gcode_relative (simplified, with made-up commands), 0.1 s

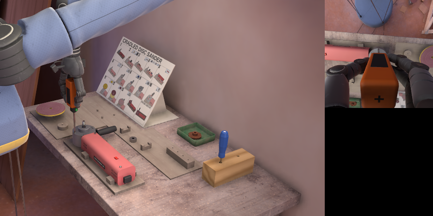R 470 31 209, 0 0 -100, 16 99 0, 36, tips 0 -30 177, 15 28 178, -15 29 178. Base. Camera -508 -1361 1026, 65 62 -45, 71 -71 5

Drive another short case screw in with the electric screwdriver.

G91 G1 X6.2 Y-12.4 Z16.9 A0.0 B0.0 C0.0 S20.6
